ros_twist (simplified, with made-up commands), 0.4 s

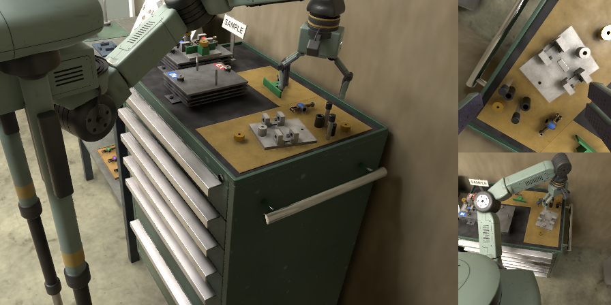R 633 -302 122, 0 0 -100, -44 90 0, 120. Base. Camera -110 -818 545, 57 60 -56, 74 -67 5

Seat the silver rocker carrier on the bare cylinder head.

twist: {linear: {x: -0.013, y: 0.039, z: -0.015}, angular: {x: 0.00, y: 0.00, z: 0.28}}
gripper: {position: 0.080}
cmd_vel: {linear: {x: 0.000, y: 0.000}, angular: {z: 0.000}}
